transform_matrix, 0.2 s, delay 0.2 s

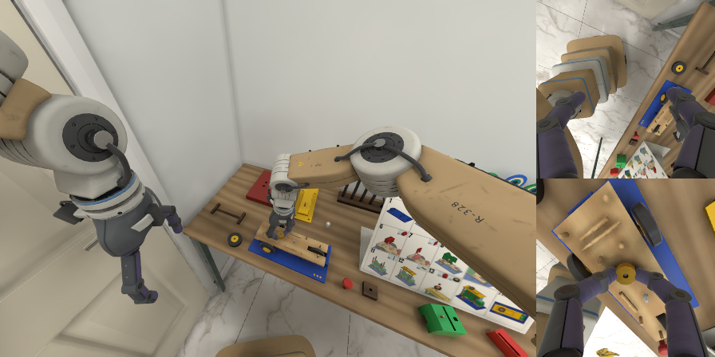R 445 -98 831, 1 0 -100, 38 -92 0, 17, tips 0 -17 145, 0 16 146. L 270 150 1095, 1 0 -100, 100 -8 1, 100, tips 0 59 146, 0 -58 146. Base. Head -7 41. Camera 104 -10 1403, 75 -9 -66, -12 -99 0
right matrix: 0.925 0.380 0.007 0.445 0.380 -0.925 0.001 -0.098 0.007 0.002 -1.000 0.831; gripper: 0.017; thumb: 0.000 -0.017 0.145; index: 0.000 0.016 0.146
left matrix: 0.085 0.996 0.005 0.270 0.996 -0.085 0.000 0.150 0.000 0.005 -1.000 1.095; gripper: 0.100; thumb: 0.000 0.059 0.146; index: 0.000 -0.058 0.146
base: 0.000 0.000 0.000
head: -0.124 0.714

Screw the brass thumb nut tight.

right matrix: 0.842 -0.539 0.002 0.446 -0.539 -0.842 -0.004 -0.098 0.004 0.002 -1.000 0.830; gripper: 0.002; thumb: 0.000 0.015 0.127; index: 0.000 -0.029 0.115
left matrix: 0.085 0.996 0.006 0.270 0.996 -0.085 0.002 0.150 0.002 0.005 -1.000 1.095
